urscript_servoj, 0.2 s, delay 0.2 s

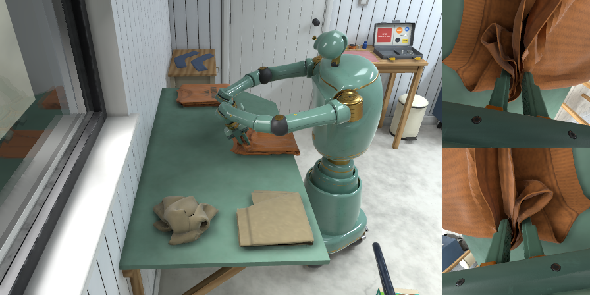R joints 93 7 -90 50 153 -133 4, 528 -71 45, -50 -1 -87, 87 1 -50, 16. L joints 91 12 -84 56 151 -137 8, 529 101 47, -49 -1 -87, -87 0 49, 17. Torso joints 235. Base. Camera 693 1639 1039, -2 -83 -55, -100 3 0
servoj([1.6301, 0.1137, -1.5745, 0.8809, 2.6789, -2.3189, 0.0708]) # right
rq_move(217) # right
servoj([1.5823, 0.2180, -1.4611, 0.9823, 2.6407, -2.3879, 0.1437]) # left
rq_move(216) # left
set_torso([0.235])
set_base([0.000, 0.000, 0.0000])

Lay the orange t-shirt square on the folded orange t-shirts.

servoj([1.6378, 0.1139, -1.5635, 0.8808, 2.6398, -2.3008, 0.0564]) # right
rq_move(197) # right
servoj([1.5912, 0.2072, -1.4507, 0.9570, 2.6198, -2.3869, 0.1255]) # left
rq_move(198) # left
set_base([0.000, 0.000, -0.0001])
